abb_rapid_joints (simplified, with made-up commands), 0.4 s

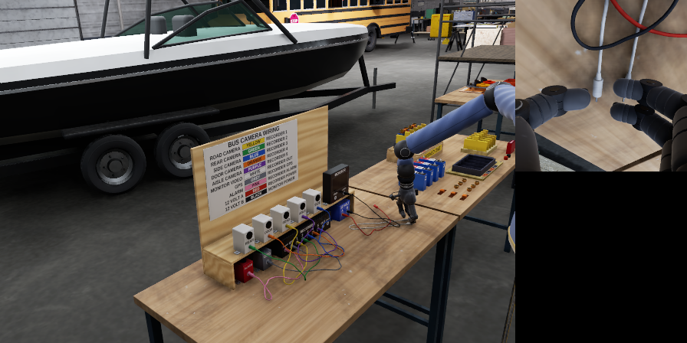R joints 80 92 -115 94 -62 -10 162, 385 -859 34, -12 -13 -98, 34 -94 9, 22, tips 0 -23 159, 15 22 160, -15 22 160. Torso joints 909. Base. Camera 553 1134 1012, 26 -90 -35, -97 -26 -5
MoveAbsJ [80.1,92.5,-115.0,94.2,-62.2,-9.9,162.2], v10, fine, tool0;
g_MoveTo 22.5;
Set_thumb [0.0,-23.2,158.8];
Set_index [15.2,22.0,160.3];
Set_middle [-15.2,21.6,160.4];
Set_torso [908.7];
Set_base [0.0,0.0,0.0];

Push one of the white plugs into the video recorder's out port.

MoveAbsJ [77.8,90.6,-116.4,92.9,-57.8,-9.8,163.8], v80, fine, tool0;
g_MoveTo 22.6;
Set_thumb [0.0,-23.4,158.7];
Set_index [15.2,22.6,160.3];
Set_middle [-15.2,21.8,160.5];
